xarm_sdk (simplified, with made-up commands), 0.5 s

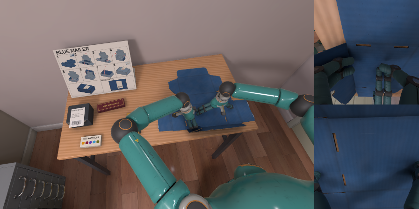R 540 -64 -3, 5 1 -100, 2 100 1, 126, tips 0 -102 125, 12 103 128, -12 102 128. L 493 78 25, -1 -35 -94, 100 -4 1, 52, tips 0 35 133, 12 -34 134, -12 -33 134. Base. Camera 103 294 880, 52 -3 -85, -14 -99 -5
right.set_servo_cartesian([539.6, -63.6, -3.4, 179.2, 2.7, 179.1])
right.set_gripper_position(850)
right.move_thumb(0.0, -102.5, 125.2)
right.move_index(11.5, 102.8, 128.1)
right.move_middle(-11.5, 102.5, 128.3)
left.set_servo_cartesian([493.0, 78.1, 24.9, 179.7, 20.2, 87.7])
left.set_gripper_position(349)
left.move_thumb(0.0, 35.4, 132.6)
left.move_index(11.5, -33.8, 134.0)
left.move_middle(-11.5, -33.1, 133.6)
base.move(0.0, 0.0, 0.0)

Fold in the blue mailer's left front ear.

right.set_servo_cartesian([536.7, -65.3, -17.4, 179.1, 2.1, 179.5])
right.move_thumb(0.0, -95.5, 130.2)
right.move_index(11.5, 97.6, 132.3)
right.move_middle(-11.5, 103.2, 127.6)
left.set_servo_cartesian([492.9, 77.9, 22.0, 179.8, 20.3, 87.8])
left.set_gripper_position(355)
left.move_thumb(0.0, 35.4, 132.4)
left.move_index(11.5, -33.9, 133.3)
left.move_middle(-11.5, -34.3, 133.8)
